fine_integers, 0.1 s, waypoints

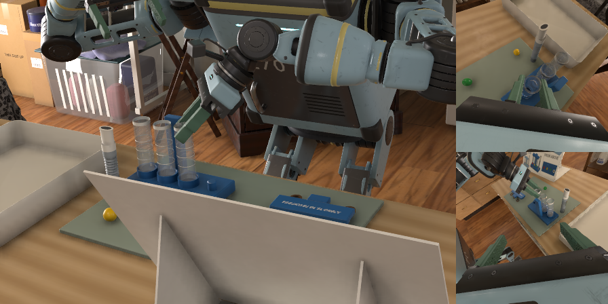R 363 -213 258, 40 69 -60, 85 -52 -2, 110. L 538 -5 134, 41 -57 -71, -82 -58 0, 30. Camera 1549 676 657, -78 -46 -42, -48 88 -6
36282,-21279,25818,-21575,-11947,-10582,11000,53796,-451,13408,23279,-12077,9607,3013

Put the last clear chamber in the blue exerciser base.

36287,-21286,25819,-21574,-11947,-10584,11000,53787,-441,13028,23280,-12082,9611,43
